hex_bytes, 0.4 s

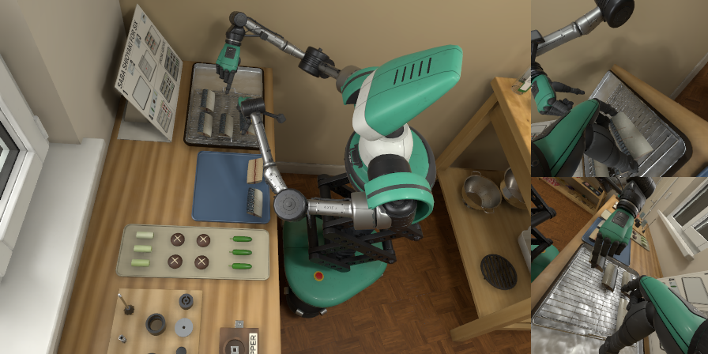R 2 1075 1108, 0 100 1, -23 1 -97, 71, tips 15 -12 123, 16 103 125, 6 44 75, -10 40 66, -22 39 60. L 68 1112 950, -20 98 3, -16 0 -99, 59, tips 16 4 125, 15 -96 126, 6 -45 63, -10 -43 56, -22 -42 51. Base. Camera 1191, 10 84 54, 99 -12 0

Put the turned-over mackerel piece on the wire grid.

80080080080080080042480080080080080080080080080080080080080080080081179480A83B80588989A800800800800800800800800800800800800800800800800800800
